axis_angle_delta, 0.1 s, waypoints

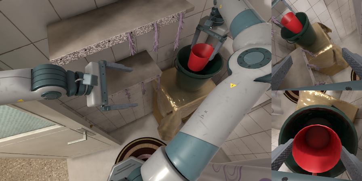R 493 -792 300, -2 3 -100, 98 19 -2, 113. L 390 -333 423, 1 -74 -67, -89 30 -34, 128. Camera 139 -286 824, 49 -12 -86, -41 -91 -10

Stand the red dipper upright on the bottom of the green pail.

right position: -0.2 -0.1 -9.2; rotation: -0.73 -0.68 -0.03 2.2; gripper: 11.0
left position: 0.0 0.0 0.1; rotation: 0.32 -0.89 0.31 0.4
